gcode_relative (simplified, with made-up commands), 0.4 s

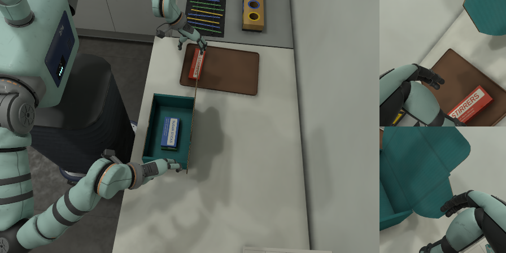R 441 -300 182, 19 9 -98, 89 41 21, 65, tips 13 0 105, 18 78 105, 3 78 105. L 475 191 134, -1 0 -100, -100 8 1, 71, tips 12 2 104, 18 -81 105, 3 -81 105. Base. Camera 511 -502 941, -1 42 -91, 100 9 3

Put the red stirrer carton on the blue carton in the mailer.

T2 G91 G1 X26.3 Y20.6 Z-51.0 A0.2 B-0.4 C-1.9 S70.8
